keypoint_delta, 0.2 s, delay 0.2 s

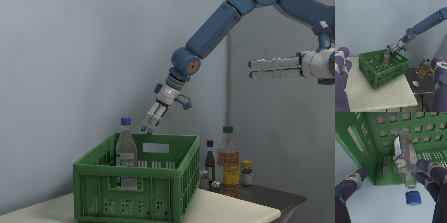R -52 362 1710, -46 88 13, -26 0 -96, 79, tips 0 -49 145, 12 48 147, -12 47 147. L 239 113 1174, -60 6 80, 79 -14 60, 126, tips 0 75 145, 12 -74 147, -12 -74 147. Camera 716, 0 18 98, 100 1 0

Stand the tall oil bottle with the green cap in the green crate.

R559479543567500548476505513t500482499i500516500m500518500 L500500500499501500500501499
